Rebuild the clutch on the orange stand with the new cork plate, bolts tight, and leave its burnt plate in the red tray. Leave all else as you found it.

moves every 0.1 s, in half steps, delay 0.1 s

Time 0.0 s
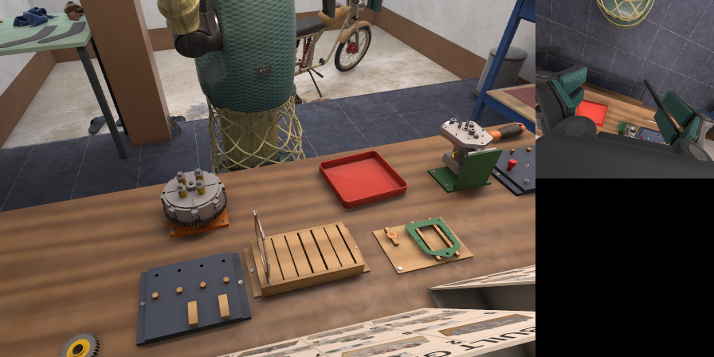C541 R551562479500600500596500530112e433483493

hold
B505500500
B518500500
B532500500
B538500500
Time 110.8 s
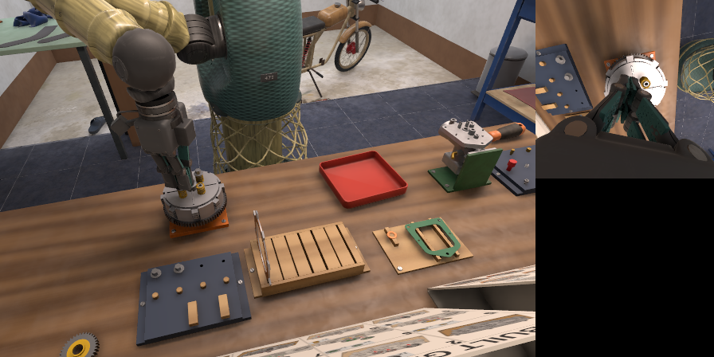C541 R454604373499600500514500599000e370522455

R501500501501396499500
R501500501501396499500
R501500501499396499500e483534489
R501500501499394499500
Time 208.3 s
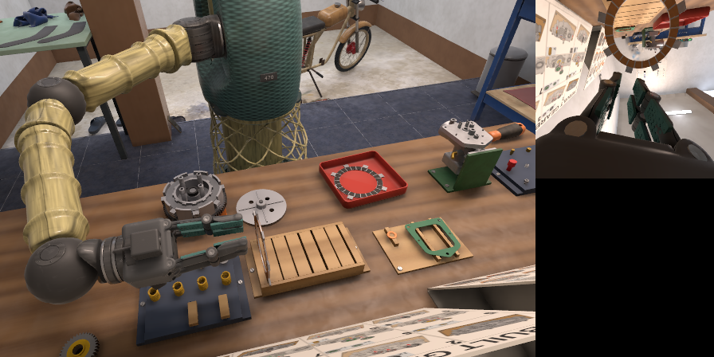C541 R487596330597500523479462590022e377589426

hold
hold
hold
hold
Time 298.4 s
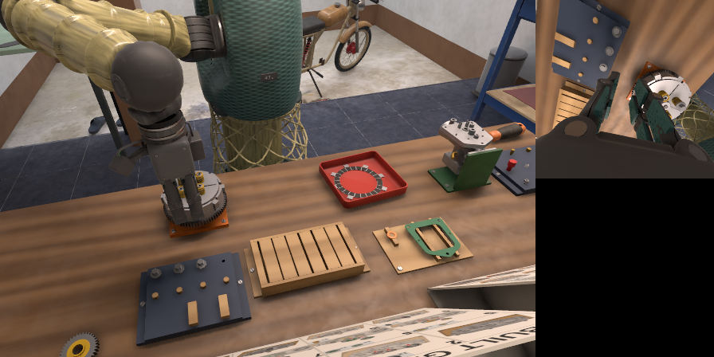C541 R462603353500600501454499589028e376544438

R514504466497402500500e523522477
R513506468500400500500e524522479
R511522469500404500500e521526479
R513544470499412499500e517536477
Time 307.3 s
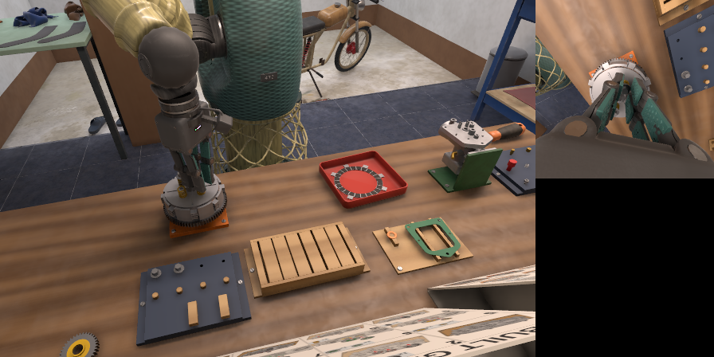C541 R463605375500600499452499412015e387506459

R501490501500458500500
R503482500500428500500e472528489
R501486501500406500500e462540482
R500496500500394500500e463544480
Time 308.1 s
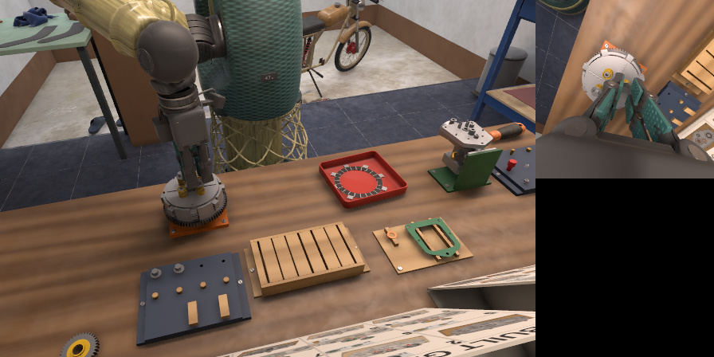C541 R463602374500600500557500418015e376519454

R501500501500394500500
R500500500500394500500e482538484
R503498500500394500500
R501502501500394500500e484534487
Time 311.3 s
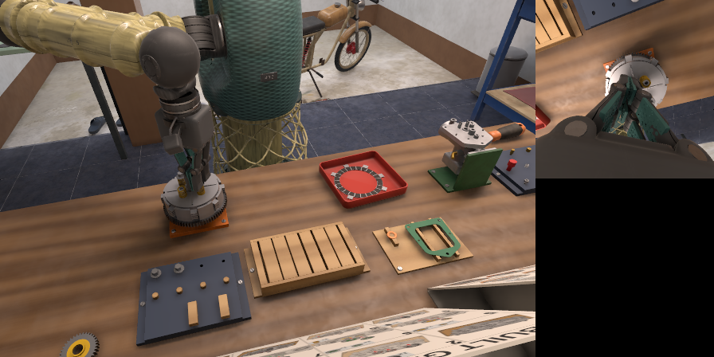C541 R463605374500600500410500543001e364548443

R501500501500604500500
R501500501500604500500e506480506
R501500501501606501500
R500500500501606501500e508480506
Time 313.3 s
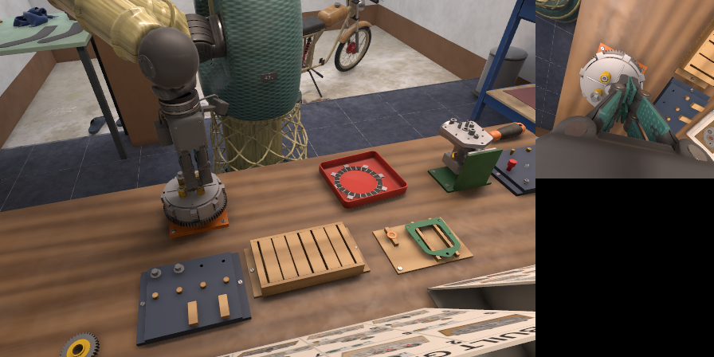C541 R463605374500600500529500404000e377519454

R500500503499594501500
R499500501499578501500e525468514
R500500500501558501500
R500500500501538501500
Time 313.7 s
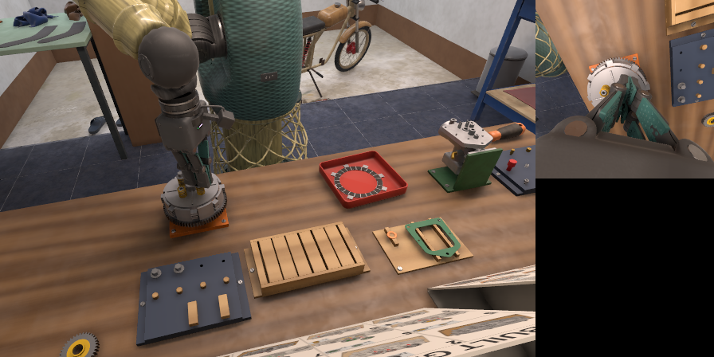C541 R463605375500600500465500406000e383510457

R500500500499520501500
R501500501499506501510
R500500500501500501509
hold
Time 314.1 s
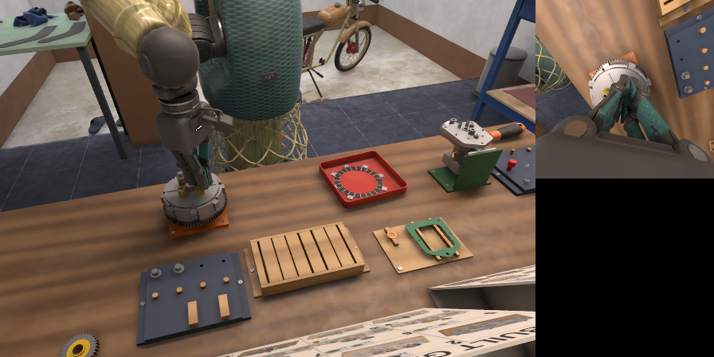C541 R463605375500600500453500412006e386508459

hold
R501496501500490500500e490508499
R501488501499460499500e477518494
R500484500499428499500e469528491
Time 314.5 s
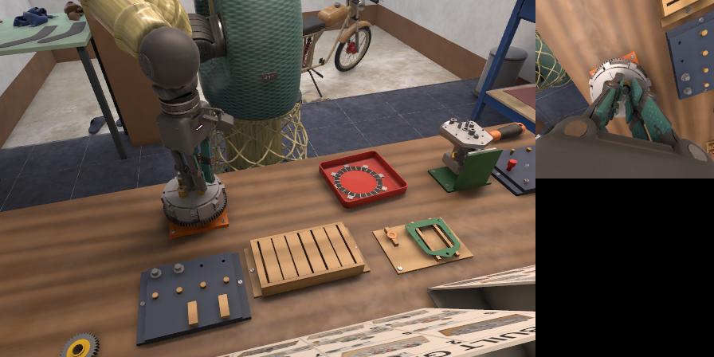C541 R463604375500600500459500409015e385508458

R500490500500406500500e466538486
R501498501500394500500e466546480
R500500500500388500500
R500500500500390500500e473542482
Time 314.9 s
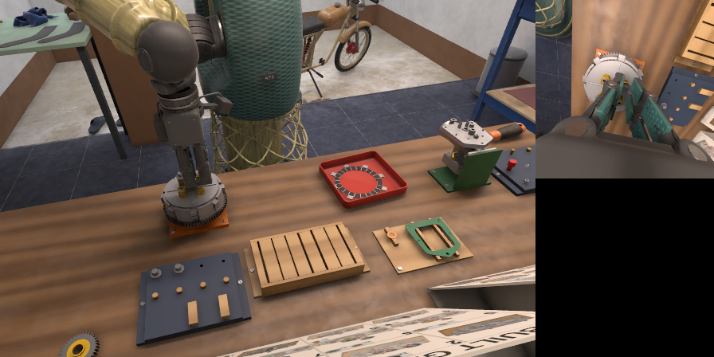C541 R463603375500600500529500404015e378516455

R503498500500390500500
R501502501500392500500e477540483
R501500501500394500500
R500500500500394500500e480536486
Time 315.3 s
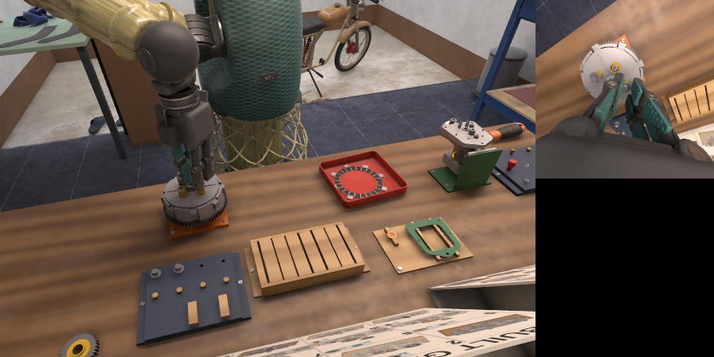C541 R463603375500600500590500457015e373525452

R501500501500394500500
R501500501500394500500e484534487
R500500500500394500500
R500500500500394500500e487530490
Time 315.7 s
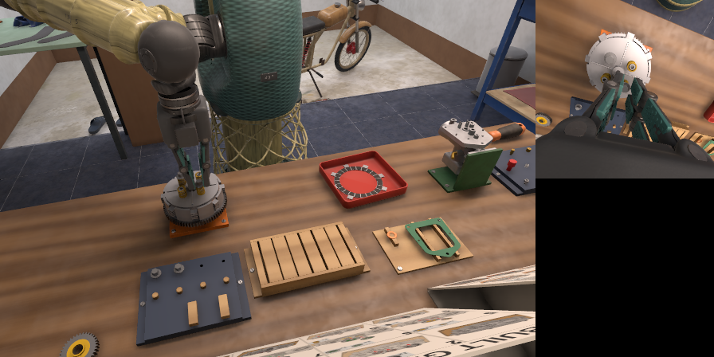C541 R463602375500600500594500535015e369532449

R501500501500394500500
R501500501500394500500e490528490
R503498500500394500500
R503500500500394500500e492526491
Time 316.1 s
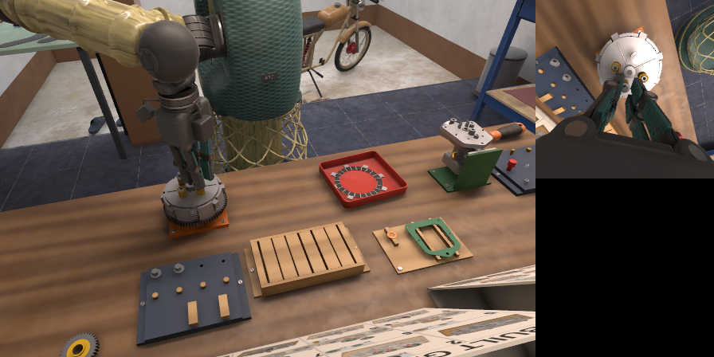C541 R463602375499600500540501591015e367538447

R501500501500394500500
R500500500500392500500e492526491
R500498500501394499500
R501500501501398499500e493522493
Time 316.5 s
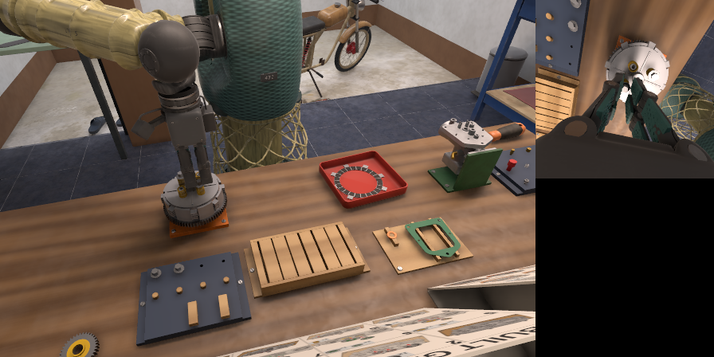C541 R463602374500600500462500593015e365543445

R501500501500398500500
R501500501500398500500e496520493
R501502501500400500500
R500508500499410499500
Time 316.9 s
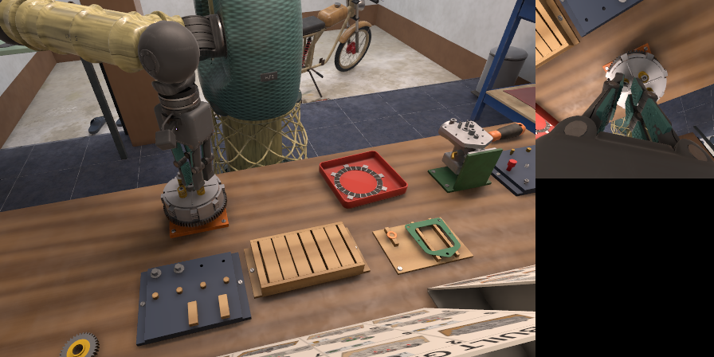C541 R463603375500600500409500540015e364547443

R500514500499424499500e494522494
R503510500500456500500
R503504500500486500485
hold
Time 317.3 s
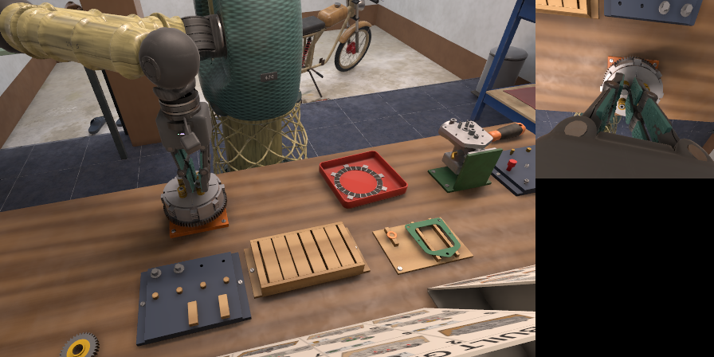C541 R463605374500600500400500496015e363551442

hold
hold
hold
hold
R501498501500516500500
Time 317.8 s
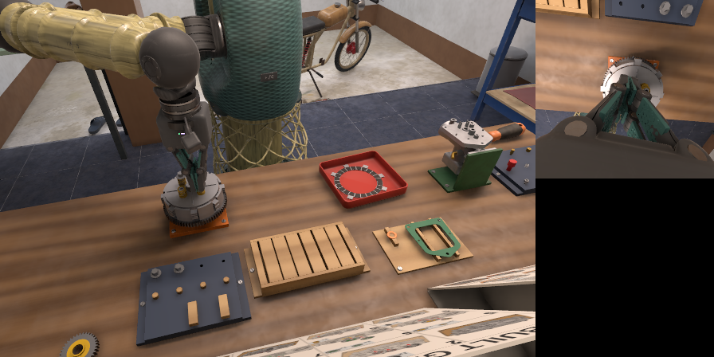C541 R463605374500600500400500496001e363551442

R501498501500536500500
R501498501500554500500e503492503
R501498501500570500500
R500498500501588501500e504486504
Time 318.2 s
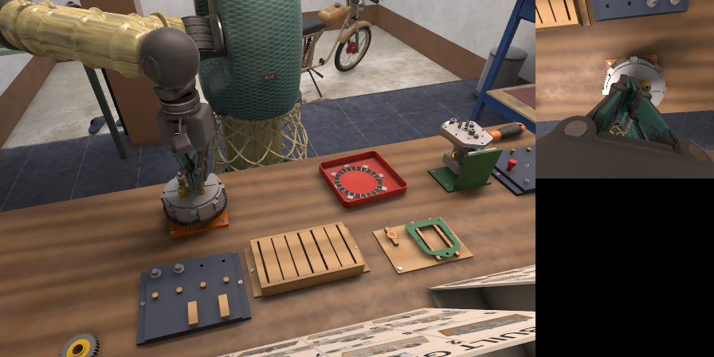C541 R463605375500600499402500521001e364550443

R500498500501600501500
R501500501500604500500e504482504
R501500501500604500500
R500500500500604500500e506480506
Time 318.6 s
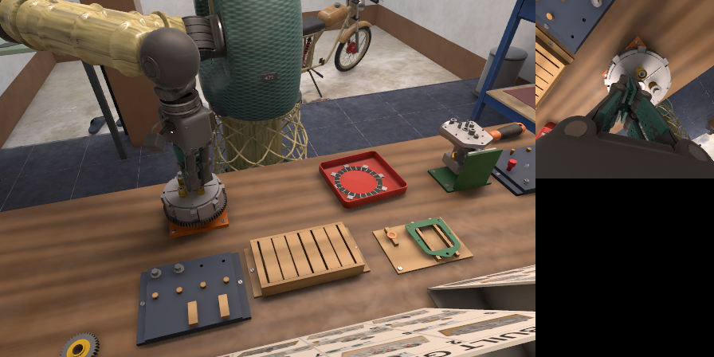C541 R463605375500600500440500580001e364546444

R500500500501604501500
R501500501501604501500e507480507
R501500501499606501500
R500500500499606501500e507478507
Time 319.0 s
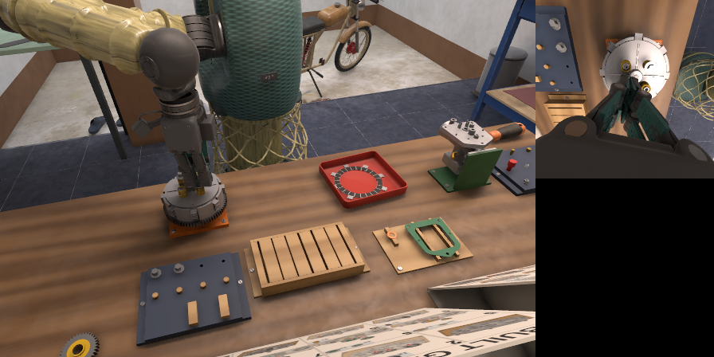C541 R463605375500600500514500599000e366541445

R500500500500604500500
R500500500501604501500e510476507
R501500501501604501500
R501500501501604501500e511474509
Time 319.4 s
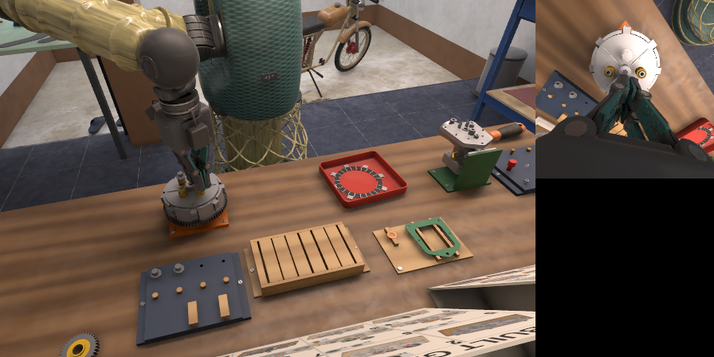C541 R463605374500600500581500559000e367536447

R500500500500606500500
R500500500500604500500e514470511
R501500501501604501500
R500500500501606501500e517468511
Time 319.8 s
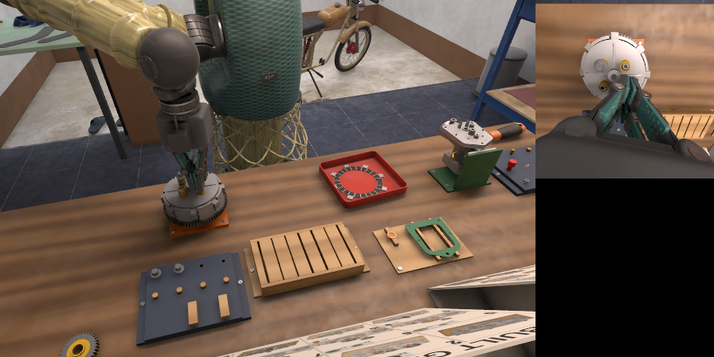C541 R463605374500600500599500484000e370530450

R501500501500606500500
R500500500500608500500e520466514
R500500500501610501500e523464514
R500500500501608501500
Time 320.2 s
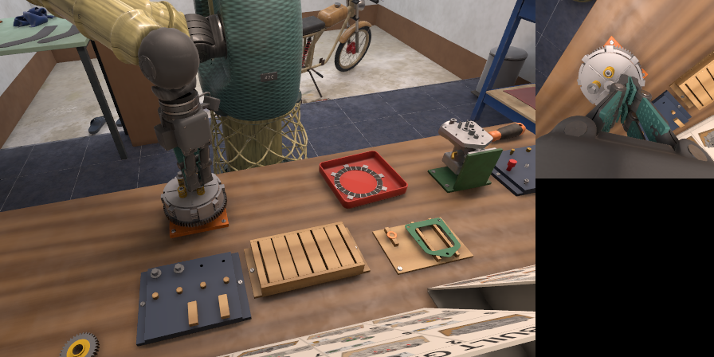C541 R463605374500600500557500418000e374522452

R500500500499606501500e530458518
R501500501499594501500
R500500500501578501500e527468513
R500500500501558501500
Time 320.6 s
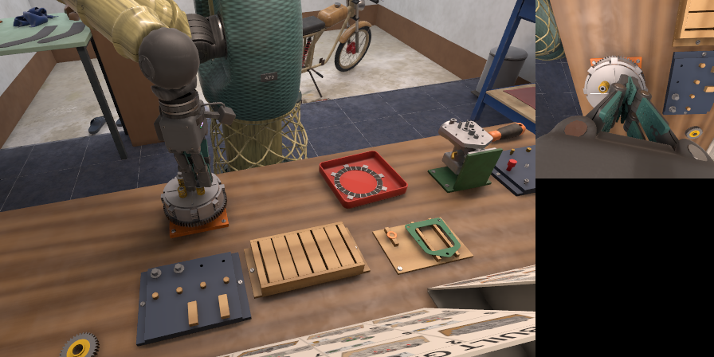C541 R463605375500600500483500401000e380514456

R500500500500540503500
R499500501499520501500e507492504
R500500500500506500510
R500500500500500500509
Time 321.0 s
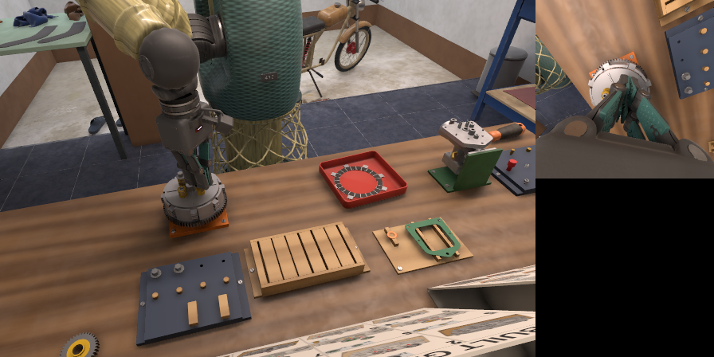C541 R463605375500600500453500412000e384510458

hold
hold
R501496501501490501500
R500488500500460500500e486514494
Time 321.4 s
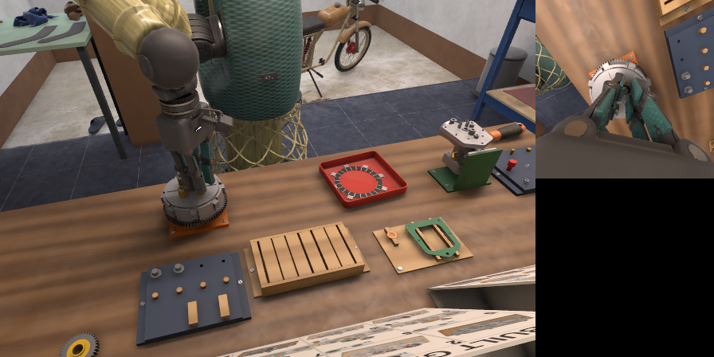C541 R463605375500600500453500412015e384510458

R500484500500428500500e472528491
R499488501500406500500e466538486
R500496500500394500500e468542482
R503500500500392500500
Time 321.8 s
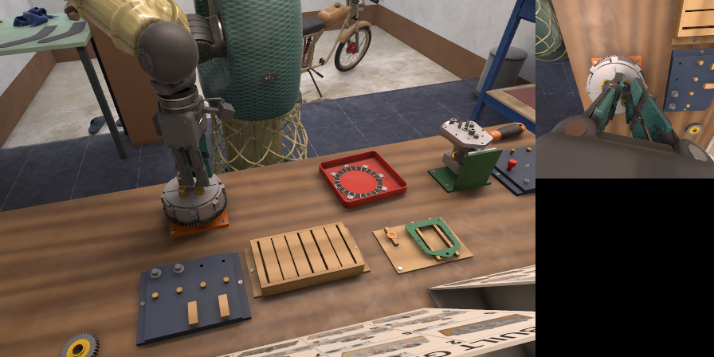C541 R463603375500600500499500400015e379515456

R503500500500392500500e475540483
R501500501500394500500
R500500500500394500500e476540484
R501500501500394500500
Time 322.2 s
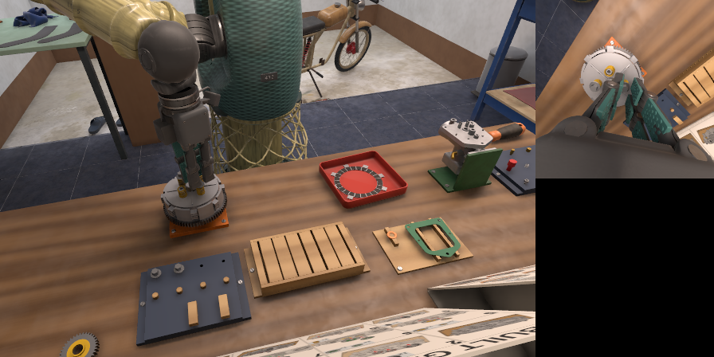C541 R463603374500600500572500430015e373523452

R501500501500394500500e482536487
R501500501500394500500
R500500500500394500500e486532489
R503498500500392500500
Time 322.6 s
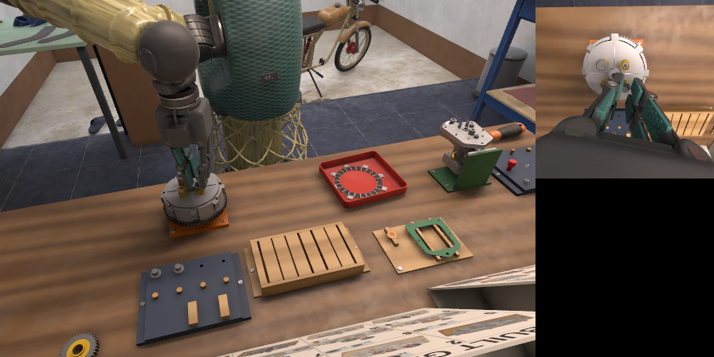C541 R463603375499600500600501503015e369531449

R501500501500394500500e489530489
R501500501500394500500
R500500500500394500500e490528490
R500498500500394500500
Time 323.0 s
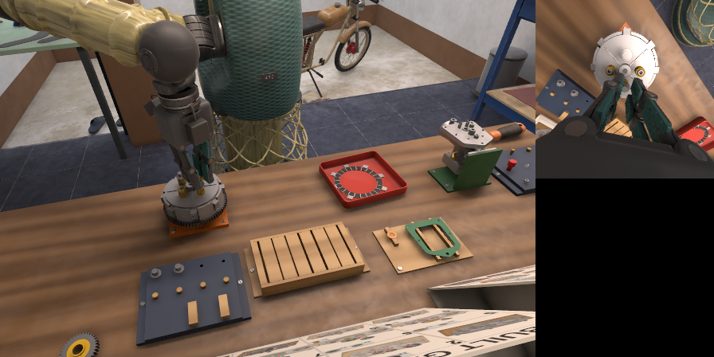C541 R463603375500600500567500574015e367537447

R501500501500394500500e493526490
R501500501500394500500
R501502501500394500500e494524492
R503500500500396500500
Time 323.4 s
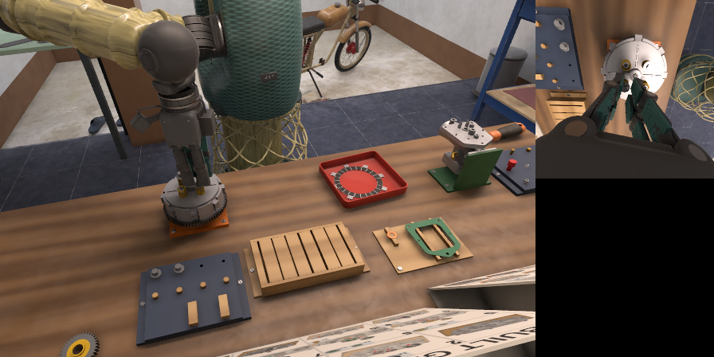C541 R463603375500600500493500600015e365542445

R501500501500398500500e496520493
R500498500500398500500
R500498500500398500500e496522493
R503500500500400500500
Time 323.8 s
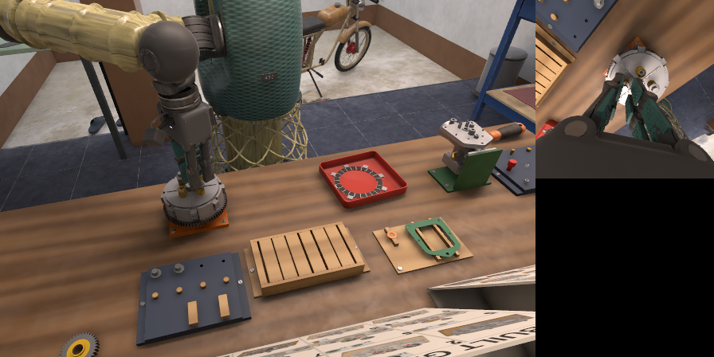C541 R463603375500600500425500566015e364547444

R501508501500408500500
R501514501500422500500e496522493
R500510500500454500500
R500506500500482500485
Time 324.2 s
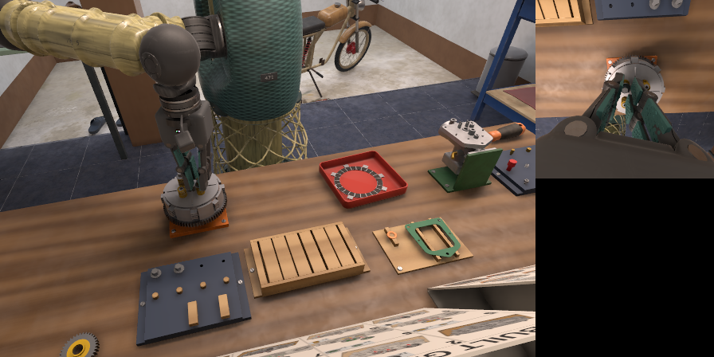C541 R464604375500600500400500504015e364551442

hold
hold
hold
hold
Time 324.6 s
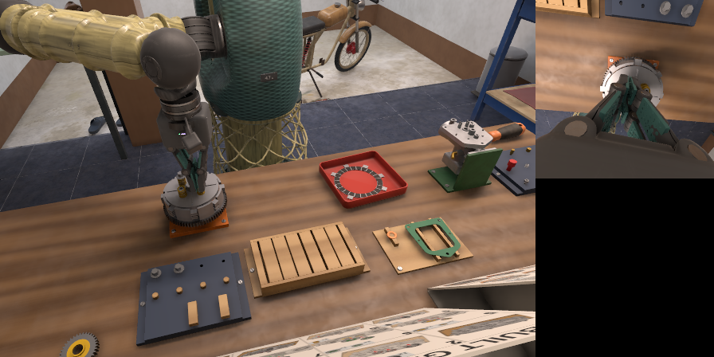C541 R463605375500600500400499496001e363552442

hold
R501496501500518500500
R501496501500536500500
R501498501500554500500
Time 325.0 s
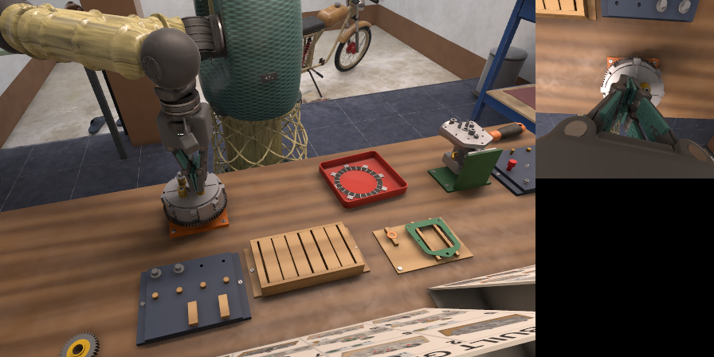C541 R463605374500600500400500505001e363551442

R501498501500570500500e503490503
R501498501500588500500
R500498500500600500500e504484504
R500498500500604500500
